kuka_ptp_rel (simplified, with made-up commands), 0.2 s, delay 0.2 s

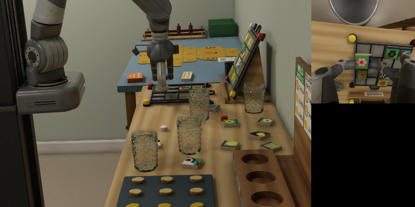R joints 37 13 48 128 -23 50 -83, 456 68 63, 0 5 -100, 5 100 5, 35, tips 0 -31 158, 30 106 171, 0 28 160, -30 109 169. Torso joints 686. Base. Camera 408 -1765 563, 1 96 -30, 100 -3 -6

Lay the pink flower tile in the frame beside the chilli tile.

PTP_REL {A1 -7.37, A2 3.50, A3 -1.22, A4 -4.06, A5 -3.57, A6 1.65, A7 7.43}
GRIP(20.6)
SET_thumb({thumb_x 0.0, thumb_y 1.0, thumb_z -1.0})
SET_index({index_x 0.0, index_y -2.0, index_z 1.4})
SET_middle({middle_x 0.0, middle_y -2.1, middle_z -1.8})
SET_ring({ring_x 0.0, ring_y -3.7, ring_z 1.5})
